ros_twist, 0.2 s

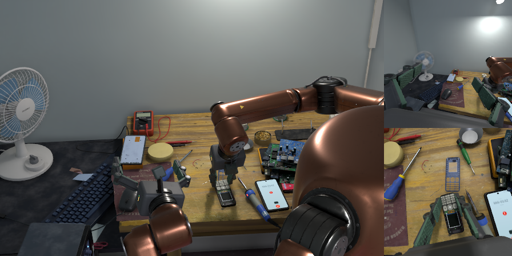R 593 -125 34, 33 -24 -91, -59 -81 0, 40. L 532 237 347, 84 -53 -7, -53 -81 -27, 138. Camera -336 994 1230, 56 -60 -57, -74 -67 -2

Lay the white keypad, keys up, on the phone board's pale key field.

right_twist: {linear: {x: 0.002, y: 0.000, z: -0.002}, angular: {x: 0.00, y: 0.00, z: 0.00}}
right_gripper: {position: 0.051}
left_twist: {linear: {x: 0.000, y: 0.000, z: 0.000}, angular: {x: 0.00, y: 0.00, z: 0.00}}
left_gripper: {position: 0.138}
